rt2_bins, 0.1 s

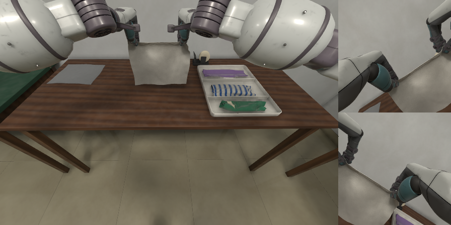R 846 -56 1106, 51 7 -86, 85 10 51, 0, tips 22 49 153, 31 63 155, 6 59 154. L 844 147 1108, 51 -5 -86, -85 9 -51, 0, tips 21 -46 153, 26 -61 154, 6 -58 153. Base. Head 0 49. Camera 233 0 1321, 66 0 -75, 0 -100 0

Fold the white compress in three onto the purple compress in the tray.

0 128 128 128 128 128 128 254 128 128 128 128 128 128 128 128 128 128 128 128 128 128 128 255 128 128 128 128 128 128 128 128 128 128 119 128 128 128
